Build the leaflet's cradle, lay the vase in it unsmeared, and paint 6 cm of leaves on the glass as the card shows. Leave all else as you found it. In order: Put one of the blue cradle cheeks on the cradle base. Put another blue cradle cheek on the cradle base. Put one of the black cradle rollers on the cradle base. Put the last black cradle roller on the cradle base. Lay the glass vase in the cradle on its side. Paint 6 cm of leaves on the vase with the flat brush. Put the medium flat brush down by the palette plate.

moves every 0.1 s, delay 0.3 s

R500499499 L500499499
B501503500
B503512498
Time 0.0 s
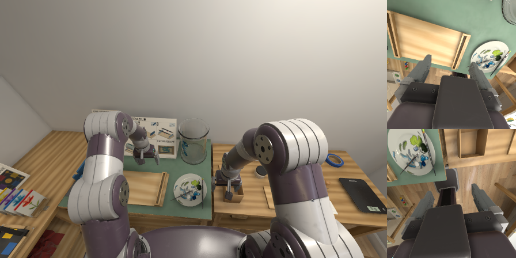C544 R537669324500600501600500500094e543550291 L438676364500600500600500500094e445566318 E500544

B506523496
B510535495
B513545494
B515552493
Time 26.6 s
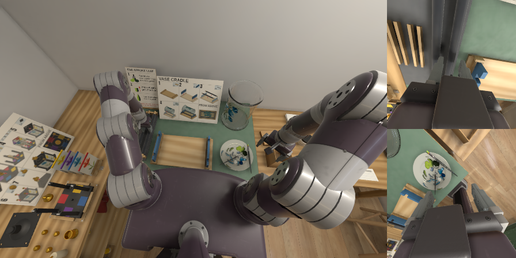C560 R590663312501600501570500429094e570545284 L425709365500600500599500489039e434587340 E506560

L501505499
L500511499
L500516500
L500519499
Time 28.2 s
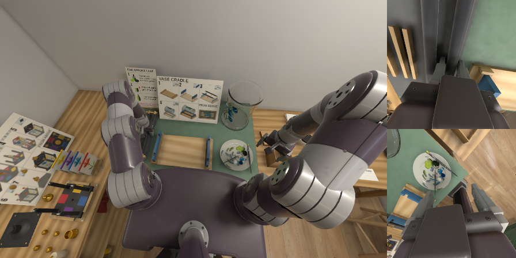C560 R590663312501600501570500429094e570545284 L425721366500600500599500489021e434599342 E506560

hold
L500491499
L501482499500499500500
L503470499500495500500
L506463498500491500500
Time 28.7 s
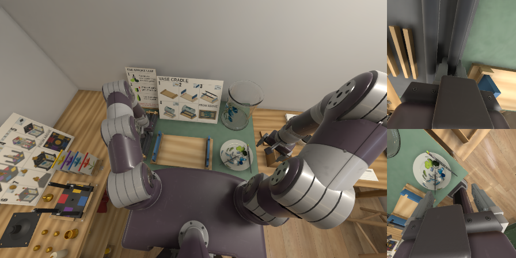C560 R590663312501600501570500429094e570544284 L425721365500600500599500489021e433599342 E506560

L511464496500487500500
L517471495499484500500
L522483494499482500500
L525494493500481500500
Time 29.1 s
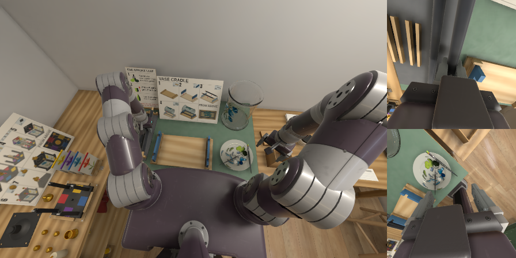C560 R590663312501600501570500429094e570545284 L428707365500600501600500502021e436584339 E506560

L526499492500481499500
L527500493500481499500
L527500493500481499500
L527500492500481500500
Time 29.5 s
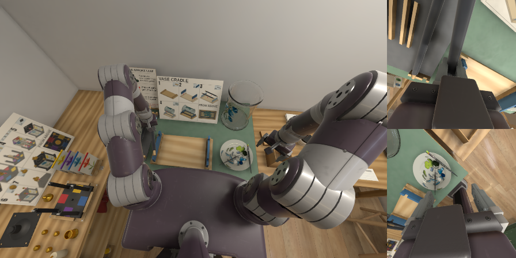C560 R590663312501600501570500429094e570545284 L438703362499600500596500529021e443579339 E506560

L527500492500481500500
L527500492500481500500
L527500493500481499500
L526500492500481499500
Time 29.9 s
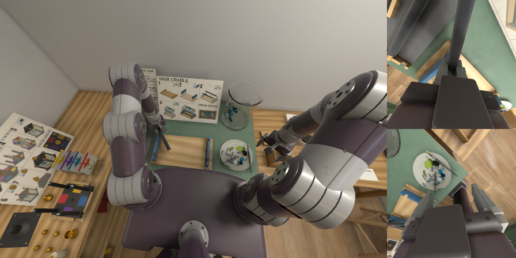C560 R590663312501600501570500429094e570545284 L450703360499600500583501556021e452579340 E506560

L526500492500481500500
L527500493500481500500
L527500493500481499500
L526500492500481499500
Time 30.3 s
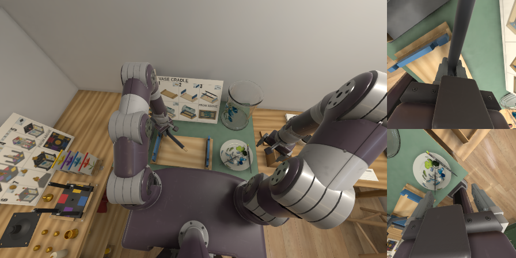C560 R590663312501600501570500429094e570545284 L461703357499600500564501577021e461578339 E506560

L526500492500481500500
L526500493500481500500
L526500493501481500500
L525500493501482500500
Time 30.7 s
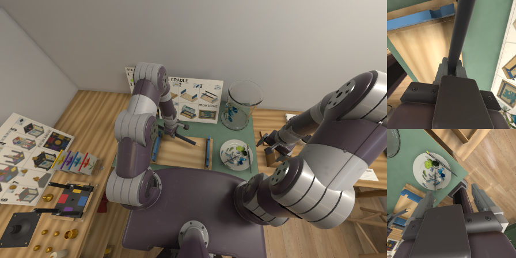C560 R590663312501600501570500429094e570545284 L473704354499600500539501592021e471578338 E506560

L520499494500486499500
L513499496500491499500
L505500497500495500500
hold
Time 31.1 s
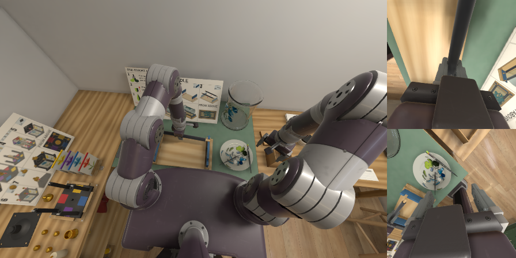C560 R590663312501600501570500429094e570545284 L483704352499600500514500599021e479579336 E506560

L499499499
hold
hold
hold
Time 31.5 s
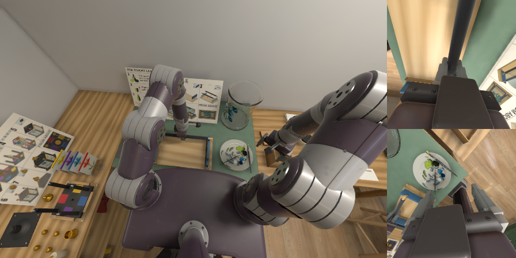C560 R590663312501600501570500429094e570545284 L485704351499600500510500599021e481579336 E506560

L499499500
L498499500
hold
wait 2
L498503499500500501500
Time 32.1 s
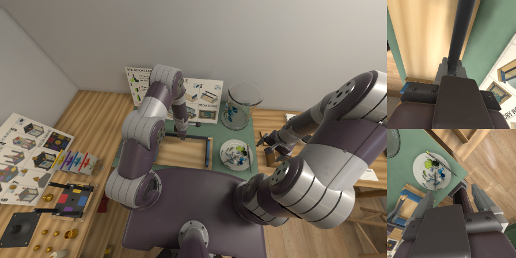C560 R590663312501600501570500429094e570545284 L484704351499600500510500599021e480579336 E506560

L496506499500500503500
L497507499
Re500500499 L500508500e504507505
L502508499
L502508499501500499500
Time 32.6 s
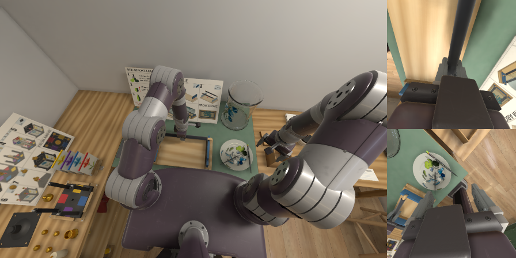C560 R590663312501600501570500429094e570545284 L484706351497600500510501599021e481581336 E506560

L501509499500500498500
L500509499500500498500
L498507499500500498500
L498504499
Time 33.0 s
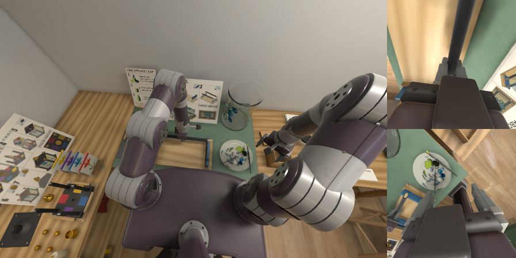C560 R590664312501600501570500429094e570546284 L484711351497600500510500599021e482586338 E506560

L499502499500500499500
hold
hold
hold
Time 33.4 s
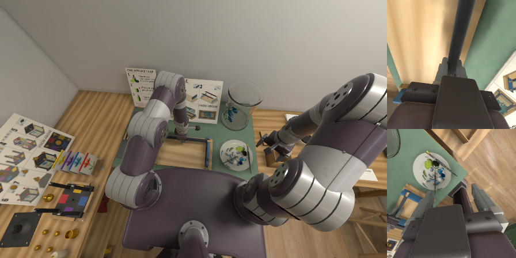C560 R590664312501600501570500429094e570546284 L484714351500600500510500599021e481588339 E506560

L499500499500500500512
hold
hold
hold
L500494499
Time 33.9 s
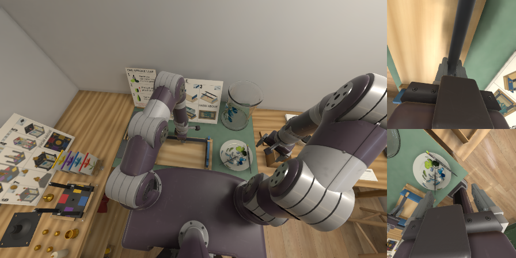C560 R590664312501600501570500429094e570546284 L484714351500600500510500599033e481588340 E506560

L500484499
L498476500500501500500
L494470501500504500500
L488474501500508500500
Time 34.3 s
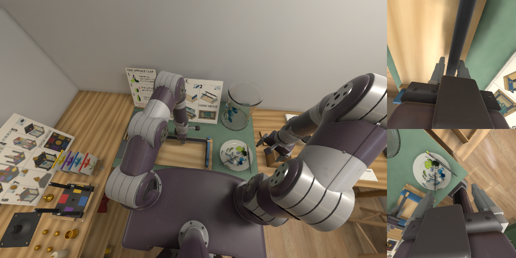C560 R590664312501600501570500429094e570546284 L484712351500600500510500599033e481585339 E506560

L481485503499513500500
L476494505499517500500
L474497505500519500500
L474498504500520500503
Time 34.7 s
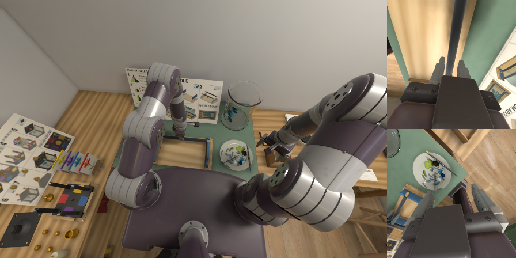C560 R590664312500600501570500429094e570546284 L481702352500600500519500598033e476576337 E506560

L474498505500520500500
L474497505500519500500
L474497505500519500500
L474498505500519500500
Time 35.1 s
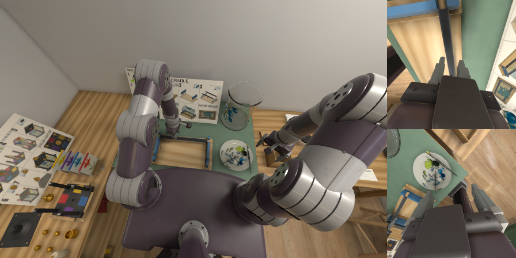C560 R590664312501600501570500429094e570546284 L470701354500600500546500589036e467575338 E506560

L474498505500519500500
L474498505501519501500
L474497505501519501500
L474497505500520500500
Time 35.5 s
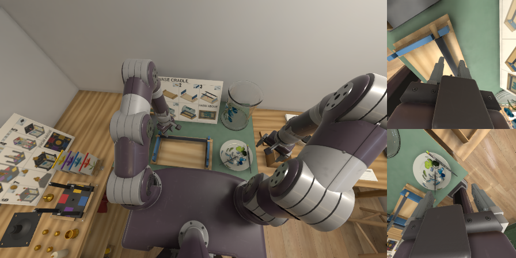C560 R590664312501600501570500429094e570546284 L459700357501600499569500572036e458575339 E506560

L474498505500519500500
L475498505500519500500
L475498504500519501500
L474498505500519501503
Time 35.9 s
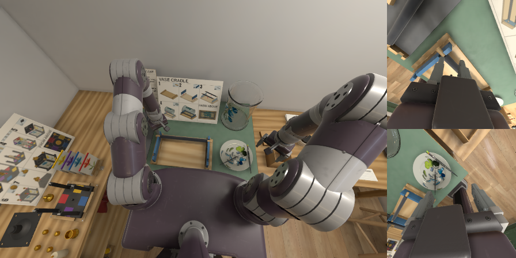C560 R590664312501600501570500429094e570546284 L448699359501600500587500549036e449575338 E506560

L474497505500519500500
L474497505500519500500
L474498505500519500500
L474502505501517501500
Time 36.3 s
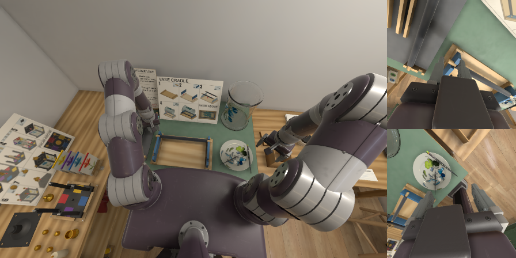C560 R590664312501600501570500429094e570546284 L437698362500600499598500522039e441576338 E506560

L475508505501514501500
L475514505500509500500
L474521505500504500500
L477523504
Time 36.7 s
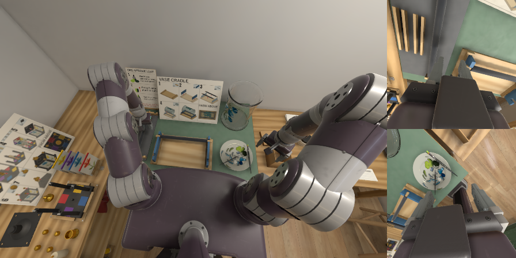C560 R590664312501600501570500429094e570546284 L426699364500600500600500495039e434579337 E506560

L483518503
L491510501
L497503500
hold
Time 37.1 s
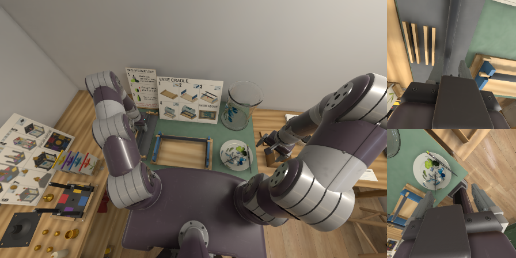C560 R590664312501600501570500429094e570546284 L416708366501600499599499489039e428589338 E506560

hold
L500499499
hold
L500500499
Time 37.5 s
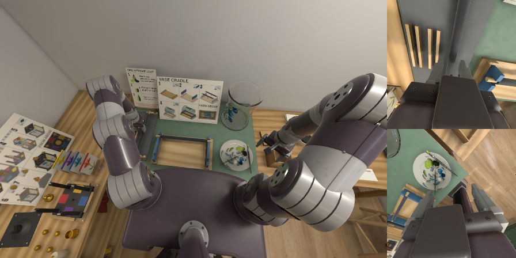C560 R590664312501600501570500429094e570546284 L414710367500600500599500489039e427590338 E506560

L501505499
L502511499
L502516499
L501518499
L500518499
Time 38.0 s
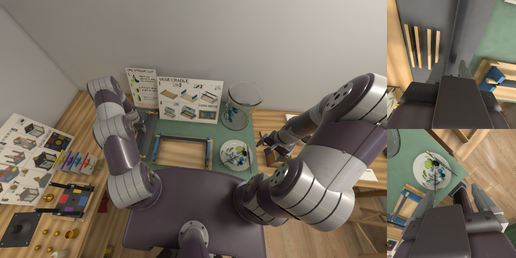C560 R590664312501600501570500429094e570546284 L414712367500600500599500489039e427592339 E506560

L500516499
L500512499
L500507499
hold
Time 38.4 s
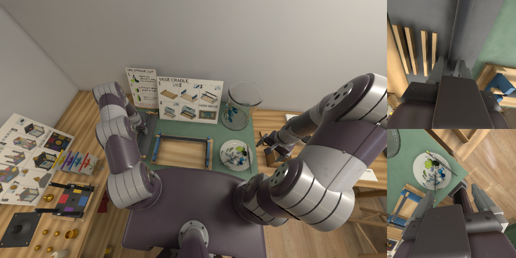C560 R590664312501600501570500429094e570546284 L414720367500600499599499489039e427598340 E506560

hold
hold
L500499500500500500461
hold
hold
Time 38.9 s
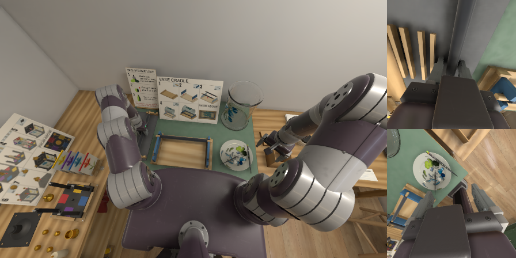C560 R590664312501600501570500429094e570546284 L414722367500600500599500489039e426602340 E506560

L500500499
hold
hold
L500491499
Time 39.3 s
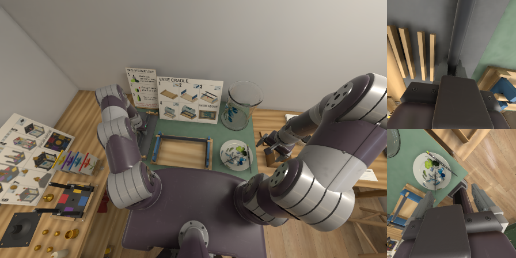C560 R590664312501600501570500429094e570546284 L414722367500600500599500489021e426602340 E506560

L501481498
L504470497500496500500
L507463494500492500500
L512464490500487500500
L518471486499484500500
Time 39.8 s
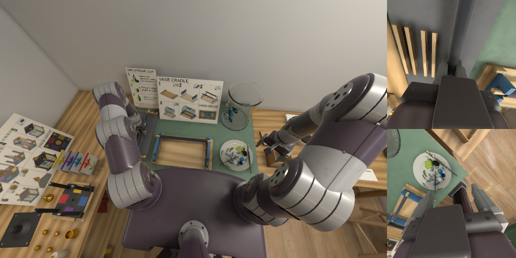C560 R590664312501600501570500429094e570546284 L415717366500600500600500490021e427598339 E506560

L524483483499482500500
L529494479499481499500
L531499478500481499500
L530500477500481500500
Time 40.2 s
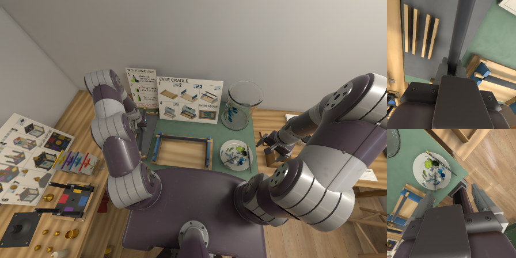C560 R590664312501600501570500429094e570546284 L420704362499600500599501511021e430583337 E506560

L530500477500481500500
L531500477500481499500
L531500477500481499500
L530501477499481500500
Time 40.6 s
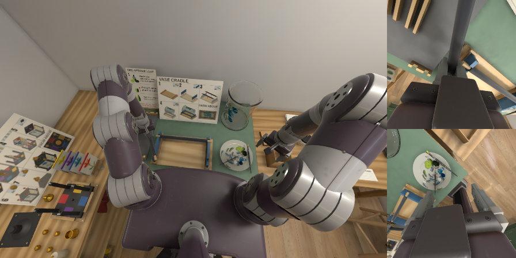C560 R590664312501600501570500429094e570546284 L435704352499600500591500542021e440578337 E506560

L530500479499481500500e524500502
L530500479500481500500e525499501
Re501500500 L530499479500481499500e526500501
L530500478500481499500
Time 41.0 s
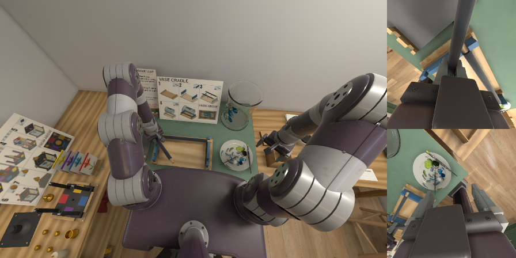C560 R590664312501600501570500429094e570546284 L447704344499600500577501564021e447577338 E506560

L530500478500481499500
L530500477500480499500
L530500477500481499500
L530501478500481499500
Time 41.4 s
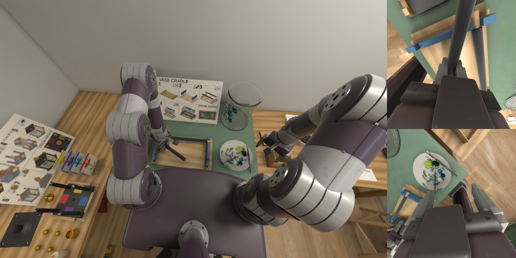C560 R590665312501600501570500429094e570546284 L460705335499600500556500583021e459578338 E506560

L529501478500481499500
L528500479500482499500
L522500483500486499500
L515500489500491499500
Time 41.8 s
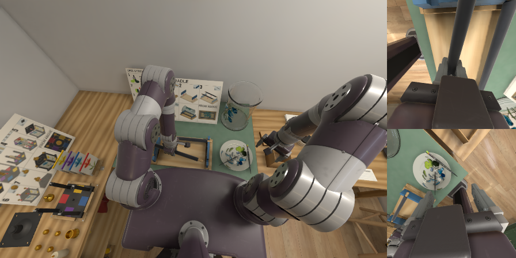C560 R590665312501600501570500429094e570546284 L474706324499600500526500597021e478579335 E506560

L507500495
L501499498500499500500
hold
hold
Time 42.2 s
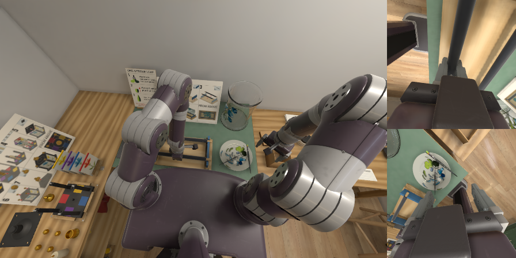C560 R590665312501600501570500429094e570546285 L481706320500600500511500599021e487580331 E506560

Re497504495 L498502501500500501500
L497504502500501502500
L497505501
L498506500
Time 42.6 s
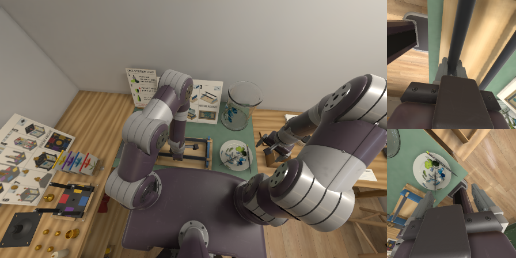C560 R590664312501600501570500429094e569546284 L481705320499600500511500599021e487579331 E506560

L500507499
L502507499
L502507499
L501507499500500499500
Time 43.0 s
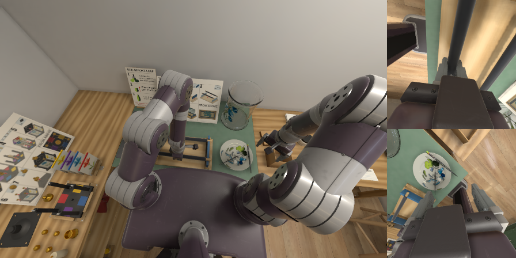C560 R590663312501600501570500429094e569545283 L481707320498600500512500599021e488581332 E506560

L500508498500500498500
L499508499500500497500
L499506500
L499504500
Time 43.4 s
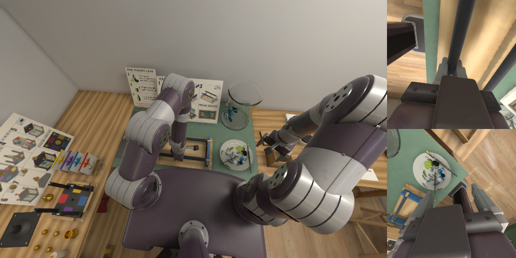C560 R590663312501600501570500429094e569545283 L481711320498600500511500599021e489584332 E506560

hold
L500500500500501500500
hold
hold
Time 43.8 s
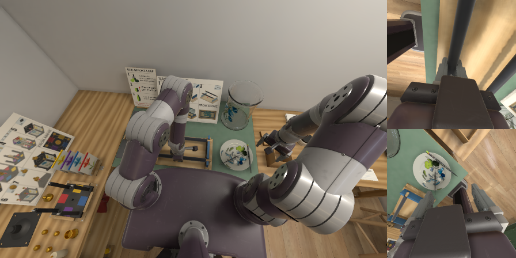C560 R590663312501600501570500429094e569545283 L481713320501600500511500599021e487587334 E506560

L499500500500501500515
hold
hold
hold
hold
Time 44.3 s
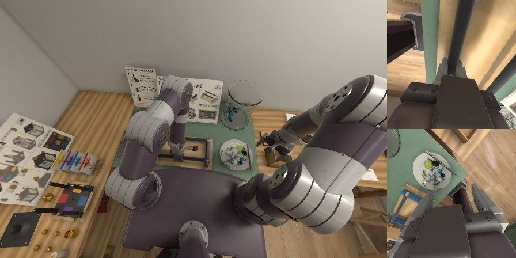C560 R590663312501600501570500429094e569545283 L481713320501600499511500599036e487588334 E506560

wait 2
L500499499
R499495499e500496501 L500495499e500496500
R499488499e500489501 L499488499e500489500
R499481499e501482501 L499481499e500482500
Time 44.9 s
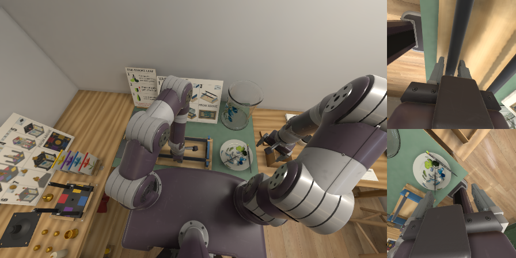C560 R590663312501600501570500429094e569545283 L481713320501600499512501599036e487587334 E506560

R499475498e500477500 L499476499e500477500
R499471499e498474498 L499471499e499472499
R499472499e498475498 L499472499e499472499
R499475499e499477500 L499475499e500476499
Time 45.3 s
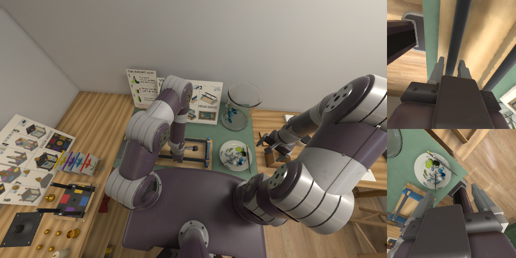C560 R590663312501600501570500429094e569544283 L481713320501600499512501599036e487586334 E506560

R499477499e500478501 L500478500e500478500
R500477499e500478501 L500478500e500479500
R500477499e500478500 L500477499e500478500
R499479499e501480502 L499479499e500480501
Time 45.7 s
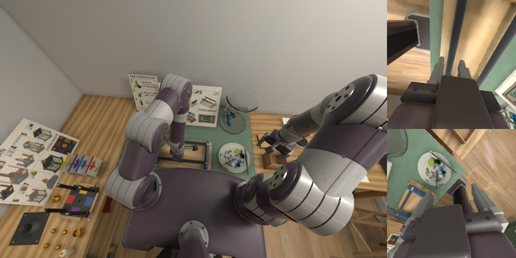C560 R590661312501600501570500429094e568544282 L481711320501600499512501599036e487586333 E506560

R499485499e503483505 L499485499e501487502
R499493499
hold
hold
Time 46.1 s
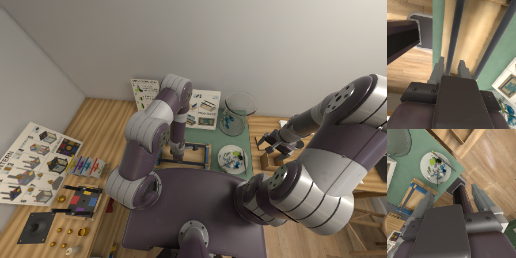C560 R590662312501600501570500429094e569544283 L481712320501600499512501599036e487586334 E506560

hold
hold
R498500503502499499495 L495499501500497500500
R498501508504497497491 L489499503500494500500
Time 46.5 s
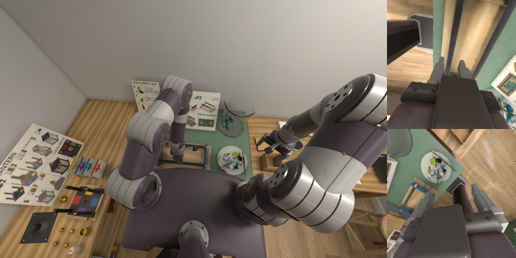C560 R590663312501600501570500429094e569545283 L481713320501600499512501599036e487587334 E506560

R496503516507495495500 L479499507500489500500
R493504523510493493495 L469499509500485500500
R491504527512491493500 L463499509501482500500
R489505528513490493495 L461500507501481500500
